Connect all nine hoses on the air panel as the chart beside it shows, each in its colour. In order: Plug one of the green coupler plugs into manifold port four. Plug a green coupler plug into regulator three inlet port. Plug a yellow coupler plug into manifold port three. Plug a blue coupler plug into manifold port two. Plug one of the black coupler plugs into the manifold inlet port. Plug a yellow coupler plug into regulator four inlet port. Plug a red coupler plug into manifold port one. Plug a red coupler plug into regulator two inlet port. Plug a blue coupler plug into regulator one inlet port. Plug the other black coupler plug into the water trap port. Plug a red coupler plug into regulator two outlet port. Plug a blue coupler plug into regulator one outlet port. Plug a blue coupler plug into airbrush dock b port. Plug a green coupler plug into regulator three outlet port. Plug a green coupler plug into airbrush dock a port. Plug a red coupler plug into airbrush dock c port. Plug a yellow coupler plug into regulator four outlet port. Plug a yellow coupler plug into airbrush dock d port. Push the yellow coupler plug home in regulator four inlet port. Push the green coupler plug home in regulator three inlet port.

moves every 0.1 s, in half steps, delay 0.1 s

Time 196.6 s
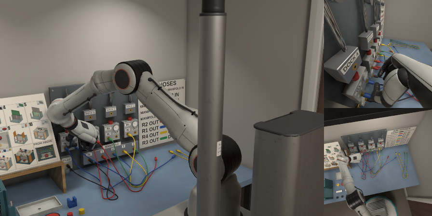C515 R406639606465585539585511552010t525544654i525590657m509561605r486558593l470555585e479540505

R595484532498502499500
R603488544498504499500
R607494550501510498500
R608498553503520497500
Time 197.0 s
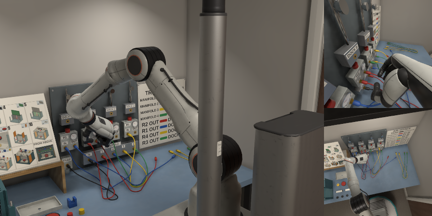C515 R429636613466586539586511550010t525545654i525590657m509562605r486558593l470555585e492530506

R603500553503526497500
R604500556503532497500
R602502555504534495500
R601504554504536495500
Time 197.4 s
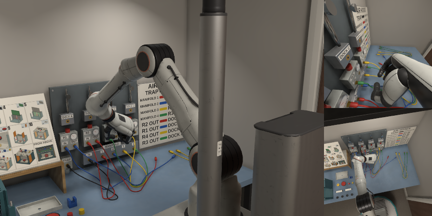C515 R453636625476585547594509532010t525545654i525590657m509562605r486558593l470555585e497531512

R601506554504538495500
R602510555505540494500
R601520554505538494500
R599528553504538495500
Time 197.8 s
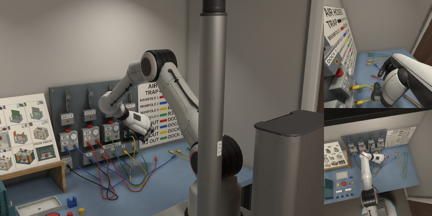C515 R476638637493584554600505505010t525545654i525590657m509562605r486558593l470555585e499538522

R600536551504538495500
R596542550505534494500
R586552548504528495500
R580560547503526497500
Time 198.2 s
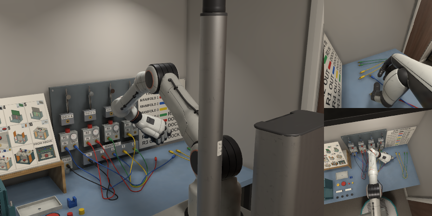C515 R499647648511583555598501478010t525545654i525590657m509562605r486558593l470555585e502553534

R563564539503520497500
R547568532503512499500
R531562523
R519552515
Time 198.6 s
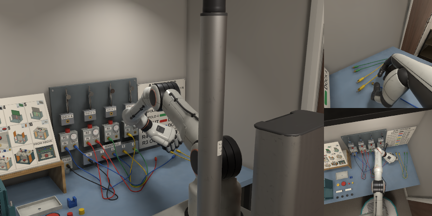C515 R512662656519582553594500465010t525545654i525590657m509562605r486558593l470555585e504570543

R507538508
R500526500
R499514497
hold
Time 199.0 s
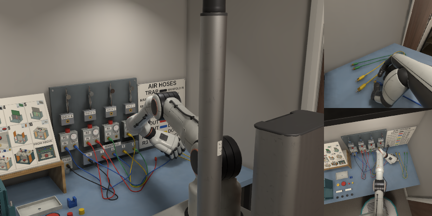C515 R514670657519582554594501466010t525545654i525590657m509562605r486558593l470555585e505575544

hold
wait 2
R499498497
R497498497
hold
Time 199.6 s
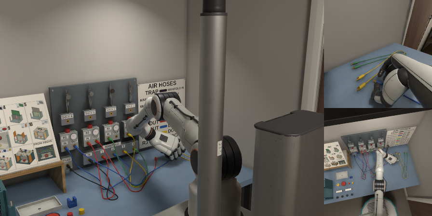C515 R514670658519582554594501466010t525545654i525590657m509562605r486558593l470555585e504575544

hold
hold
R503504493500502500500
R505512489500504500500
R504516491
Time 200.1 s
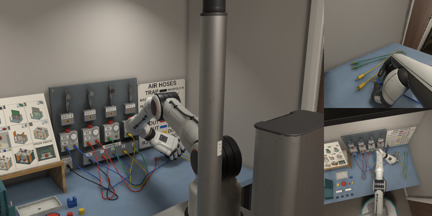C515 R514671657520582554594501465010t525545654i525590657m509562605r486558593l470555585e504576544

R502516496
R501518498
R501516498
R501506498
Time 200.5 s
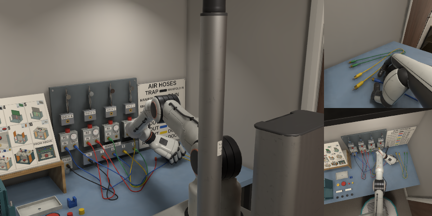C515 R514675656520582554593501464010t525545654i525590657m509562605r486558593l470555585e504578544

Ri500499500
Rr500499501
hold
R501502498t500502500i500497500
Rt499504500i500495500
Ri500495500
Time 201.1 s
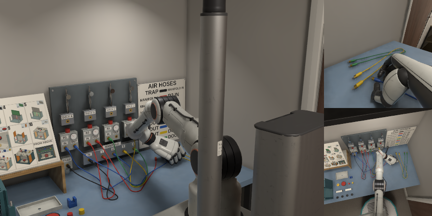C515 R514676656520582553593500464006t525546654i525587656m509562605r486557594l470555585e504579544

Rt500503500i501495500
Rt500502500i500495500
R501502498t500503500i500495500
Rt500503500i500495500
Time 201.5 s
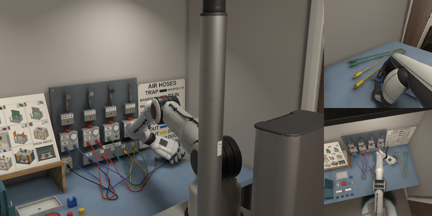C515 R514676656520582553593500464000t524550654i526581657m509562605r486557594l470555585e504579544

Rt500499500i500499500
R501504498t501503499i501496498m500500499r500501498l500500499
Rt501507496i502493495m500500495r500500496l501500496
Rt501511495i502489494r500500496l501501496
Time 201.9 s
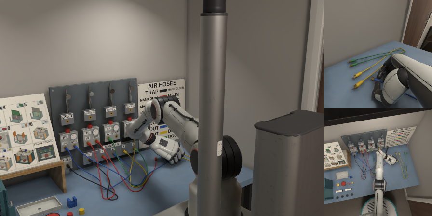C515 R514676656520582553593500464000t525551654i526579656m509562603r486557592l470555583e504579544

R501502498m500500495r500500496l501501496
Rt501510496m500500495r500500496l501501496
Rr500500496
Rt502511496i502490495m500500496r500501496l500501497
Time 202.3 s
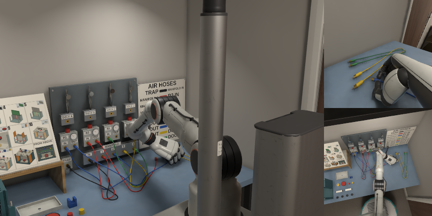C515 R514676656520582553593501464000t524552653i526579656m509562597r486557587l470557578e504579544

R501496498500500500500m500500496r500501496l500501497
R501492498
R501484498t501508497i501491496m500500496r499501496l500501497
R499470497503502499500t501505498i501495497m500501496
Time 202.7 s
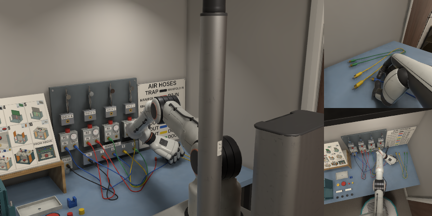C515 R514675656520582553593500464000t524552654i526579656m509562592r486558582l470558574e504578544

R495458496502500501500t501504499i501496498r499501497l500501498
R487448494500494500500m500502498r500502498l500501499
R478440490500490500500
R463436481498482499500t501505497i501494497r500502499
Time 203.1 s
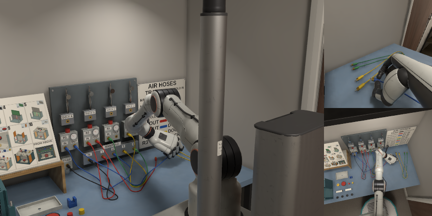C515 R512666656518582555594501467000t524551654i526579656m509564589r486559580l469559572e504572543

R451438472498476499500t501507497i501493497
R440432462498468499500t501508496i501492496
R431430454496460498500t502509496i502491496
R426432451496454498500t502510496i502490495
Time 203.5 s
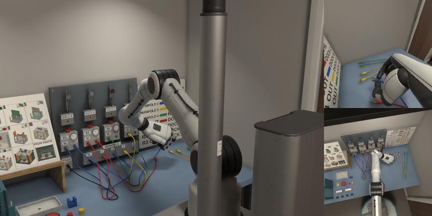C515 R497650648505583556600500492000t524552654i526578656m509564589r486560579l469559572e502548531

R420434449496450500500t502511495
R418438448496450500500t502512495i502489494
R414442448498450499500
R411448449498454499500
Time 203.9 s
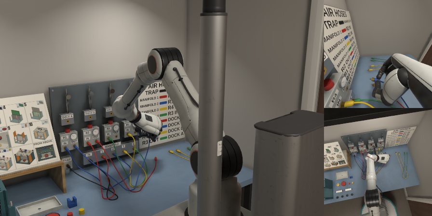C515 R477637638484584552595499531000t524552654i527578657m509564589r486560579l469559572e504530516

R408452450497458501500
R406452451497464501500
R408452452498472499500
R405452453497484501500t502510496i501490495r499501500
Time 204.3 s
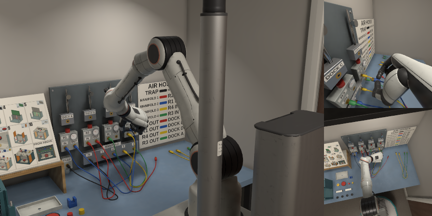C515 R456626627472585545583499555000t524552654i527578657m509564589r486560579l469559572e504523506

R409454454499494502500t502511495i501489494
R418458459t502512495
R424462464
R434468470
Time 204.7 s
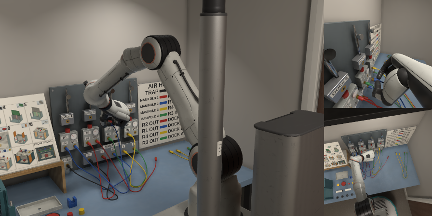C515 R436617618470585544582499557000t524552654i526578657m509564589r485561579l469559572e499523502

R442472478
R454476486
R462482492
R473490501
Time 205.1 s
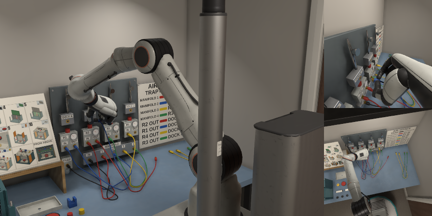C515 R425612615470585544582499557000t524552654i526578657m509564589r485561579l469559572e494526501

R483494508
R494498508
Rt502508496i501492496
Rt502505498i501495498r500501499
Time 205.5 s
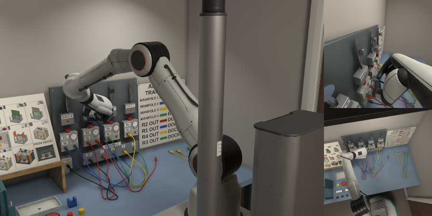C515 R422612617470585544582499557000t524552654i526578657m509564589r485561580l469559572e492528502

hold
hold
hold
hold
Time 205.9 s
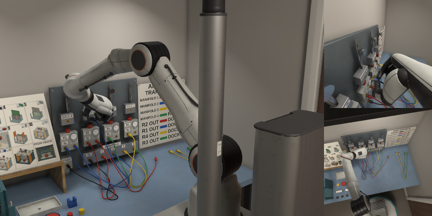C515 R422612617470585544582499557000t525552655i526578657m509564589r486562579l469559572e492527502

R504498500
hold
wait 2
R500498504
R495500511498500499500
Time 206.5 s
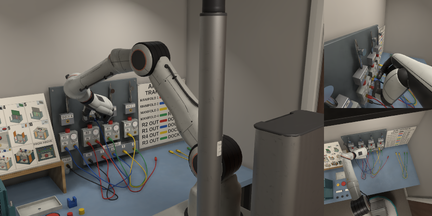C515 R422612617470585544582499557000t525552655i526578657m509564589r486562579l469559572e492528502

R492500512496500498500
R493500510
R496498509498500499500
R499498508
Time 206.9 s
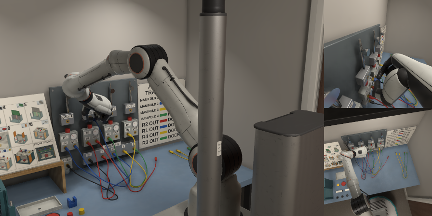C515 R420612619471586542582500557000t525552655i526578657m509564589r486562579l469559572e490531505

R499498506
R498496505500500500500
R498496504
R498498504
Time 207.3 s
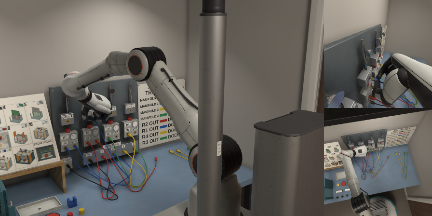C515 R420612621471586541582500557000t525552655i526578657m509564589r486562579l469559572e489532506

Rt501506497i501494497
Rt501507496i501493496
Rt501508496i501492496
Rt502510495i502491495
Rt502513494i503488493m500500501r500499500
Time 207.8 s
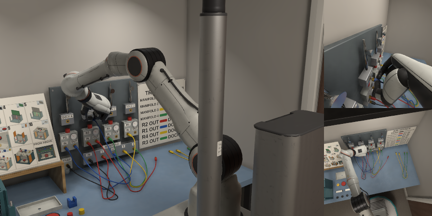C515 R419612621471586542582500557000t525552654i526578657m509564589r486562579l469559572e489532506

R500494500t503518491i504483490
R498492499t502519490i503482489
R498492499t503519490i504481489r500501500
R498492499
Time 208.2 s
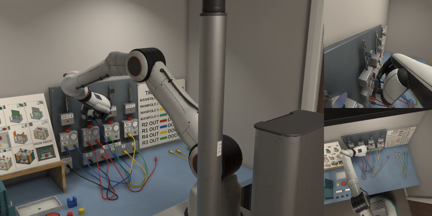C515 R419612621471586541582500557000t524552654i526579657m509564589r486561579l469559572e489532506

R497492501
R497494503
R496494505
R493494506
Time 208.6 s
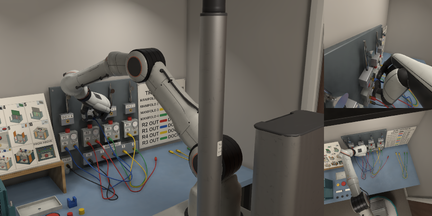C515 R419612621472587541582500557000t524553655i527579657m509564589r486561580l469559572e488533506

R492496507
R491496509
R491494509
R489494510
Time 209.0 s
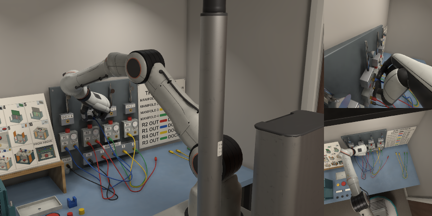C515 R418611622472587541582500557000t522553654i527579657m509564589r486561580l469559572e488534507

hold
hold
Rt507519490m500500499
hold
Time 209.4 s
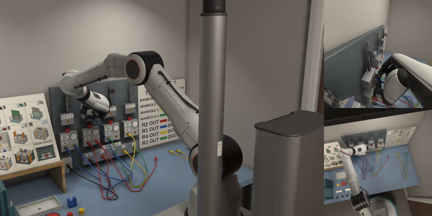C515 R418611623472587541582500557000t522553654i527579658m509564589r486561580l469559572e487535508

hold
R497494501
R499496497
R502496496
R503496493
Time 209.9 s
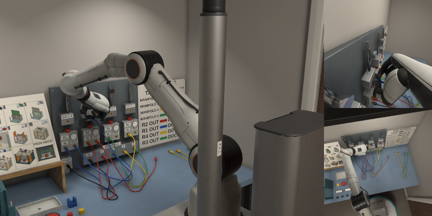C515 R418612623472586542582500557000t523553654i527579658m509564589r486561580l469559572e487535507

hold
hold
hold
Rt503510495i501489494
Rt500500499i500499500
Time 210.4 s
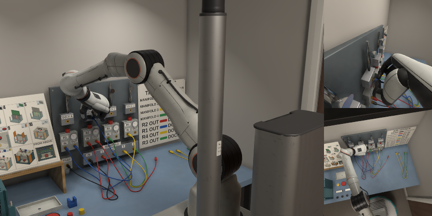C515 R418611623471586541582500557000t524553655i527579658m509564589r486561580l469559572e488534507

Rt500499500i500501500
Rt500498500i501502500
Rt500498500i500503500
Rt500497500i500503500
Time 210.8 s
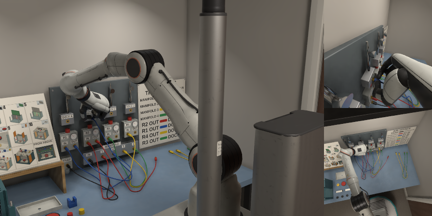C515 R418611622471586541582500557000t524551655i527581658m509564589r486561580l469559572e488534507

Rt500492500i499508499m500498506r500497504l501497503
Ri498508499m500497510r500496505l501496505
Rt501496500m500499512r500497509l501498508
Ri499502499m499500509r500499507l501499506
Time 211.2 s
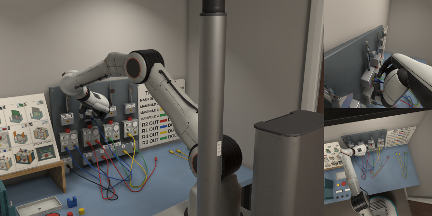C515 R418611622471586541582500557009t524545655i526588657m509562595r486558583l469556575e488534507

Ri500500499m499500506r500500506
Rm500500503r500500503l500500503
R507494494m500500502r500500503
R514490484r500500503l500500503
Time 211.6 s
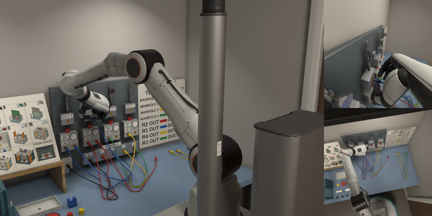C515 R418611622471586541582500557011t525544655i525590656m509561604r486557592l470556583e488533506

R527484479
R541480477
R559480487
R576482508
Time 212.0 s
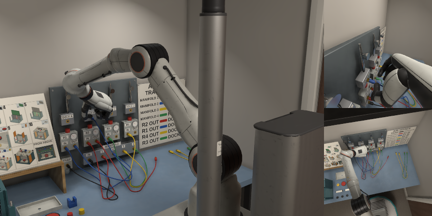C515 R423609618471586542582500557011t525544655i525590656m509561605r486557594l469555585e492528503

R589498531
R597518548498504499500
R597536557500508500500
R593542562502514501500
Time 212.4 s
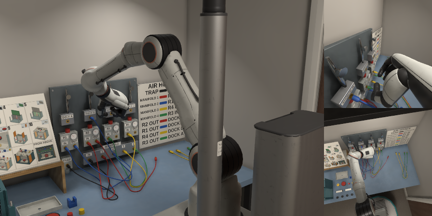C515 R444610625472586542583500556011t525544655i525590656m509561605r486557594l469555585e503522504

R592548563502520501500
R588548562504522502500
R590550563504524500500
R588548562504526500500
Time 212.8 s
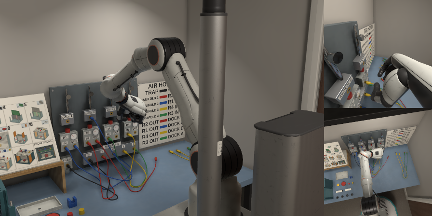C515 R465621639477586546590501544011t525544655i525590656m509561605r486557594l469555585e505527513

R588550562504528500500
R590550563504528500500
R590550563506528501500
R593548562506528501500
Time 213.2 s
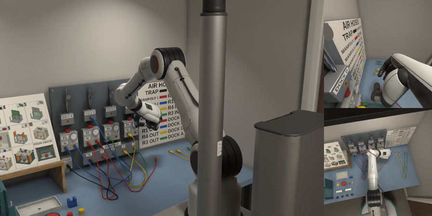C515 R485632653486584552597500525011t525544655i525590656m509561605r486557594l469555585e506538525

R591548561504526500500
R591548561504526500500
R589550560504524500500
R591548561504520500500
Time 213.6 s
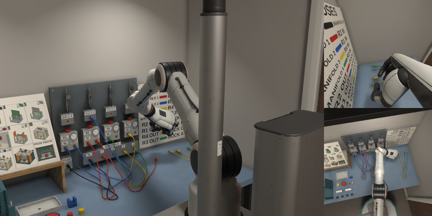C515 R506643667497583555600500505011t525544655i525590656m509561605r486557594l469555585e510553538

R590548558504514500500
R586548556504508500500
R578550551504504500500
R569550542
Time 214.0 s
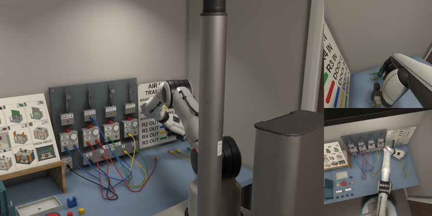C515 R526654679502583556600500496011t525544655i525590656m509561605r486557594l469555585e517570547

R550550529
R530550516
R513544506503500499500
R504532500
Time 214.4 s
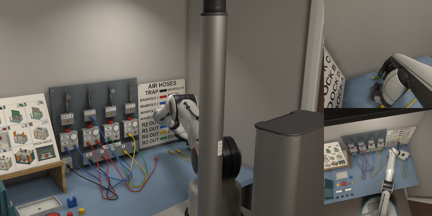C515 R536665685502582557600501496011t525544655i525590656m509561605r486557594l469555585e521579550

R499518497
hold
hold
hold
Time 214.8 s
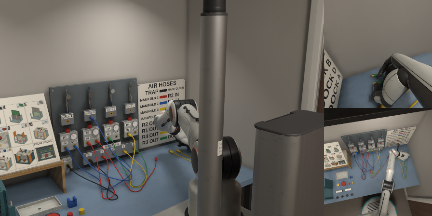C515 R537670685502582557600500496011t525544655i525590656m509561605r486557594l469555585e521583550

hold
hold
hold
R497496497
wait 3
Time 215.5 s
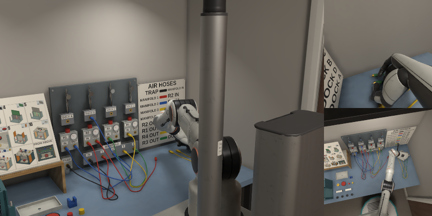C515 R536670685502582557600500496011t525544655i525590656m509561605r486557594l469555585e520583550

R506506492500498500500
R510514487
R507516490500498500500
R500516496
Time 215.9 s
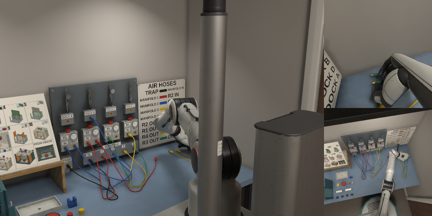C515 R537672684502582557600500497011t525544655i525590656m509561605r486557594l469555585e521581550

R499516497
R499516497
hold
Ri500499500
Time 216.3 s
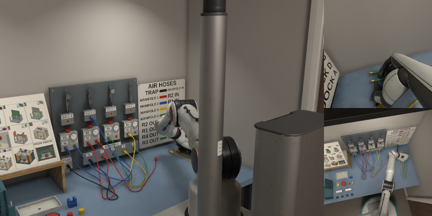C515 R537676683502582557600500497011t525544655i525590656m509561605r486557594l469555585e521584550

R502504496
hold
hold
Rt500502500i500497500
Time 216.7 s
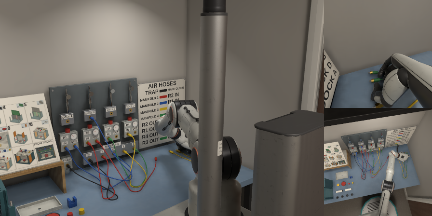C515 R537676683502582557600500497010t525544655i525590657m509561605r486557594l469555585e521584550

Rt500505500i501495500
hold
Ri501495500
Rt500502500i500495500
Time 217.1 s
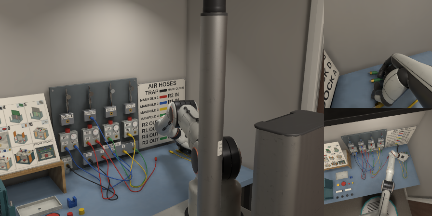C515 R537676683502582557600500497004t525548655i526586657m509561605r486557594l469555585e521584550

Rt500502500i500495500
Rt500503500i499500500
Rt500501499i500498499
Rt500503498i501495498m500501498r500501498l501500498
